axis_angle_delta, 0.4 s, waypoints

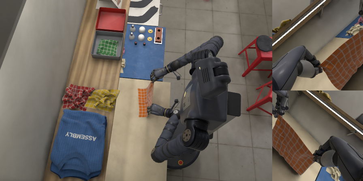R 318 -277 186, 40 25 -88, 76 45 47, 0, tips 14 42 125, 21 52 126, 4 48 126, -12 47 121, -28 49 110. L 303 -48 188, 46 -9 -88, -87 17 -47, 0, tips 13 -37 126, 19 -49 125, 5 -47 124, -13 -47 122, -27 -49 109. Base. Camera 326 503 1784, 6 -39 -92, -98 -19 1

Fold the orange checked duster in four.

right position: -1.5 -0.2 -5.2; rotation: 0.29 -0.80 -0.52 2.7; thumb: 0.3 2.4 -1.0; index: -0.2 -1.5 -0.6; middle: 0.1 -0.7 -0.4; ring: 0.0 0.0 0.0; little: 0.0 0.1 0.0
left position: -1.6 -0.1 -5.3; rotation: -0.20 -0.98 -0.01 2.0; thumb: 0.4 -2.7 -1.1; index: 0.0 1.4 -0.6; middle: 0.0 0.4 -0.2; ring: 0.0 -0.1 0.0; little: 0.0 0.0 0.0
base: 0.0 0.0 0.0
